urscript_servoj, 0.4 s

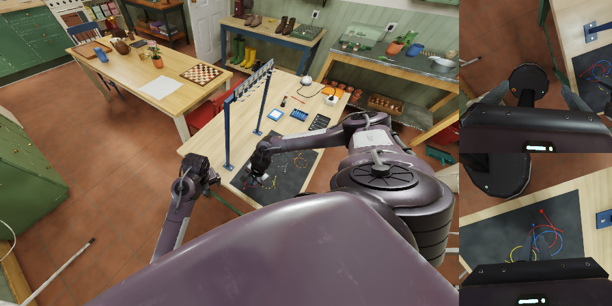R joints 50 62 -94 98 -52 -23 -165, 352 -305 43, 0 0 -100, 97 24 0, 13. L joints 5 -6 -41 100 -4 -108 45, 371 -54 180, 0 0 -100, 0 -100 0, 110. Torso joints 895. Base. Camera 118 -36 792, 50 -26 -82, -46 -89 0
servoj([0.8760, 1.0845, -1.6391, 1.7186, -0.9089, -0.4009, -2.8782]) # right
rq_move(226) # right
servoj([0.0844, -0.0997, -0.7213, 1.7523, -0.0633, -1.8815, 0.7869]) # left
rq_move(0) # left
set_torso([0.895])
set_base([0.000, 0.000, 0.0000])

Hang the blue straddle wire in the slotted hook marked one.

servoj([0.8511, 1.0404, -1.6545, 1.6312, -0.8567, -0.3817, -2.9367]) # right
set_base([0.000, 0.000, 0.0003])
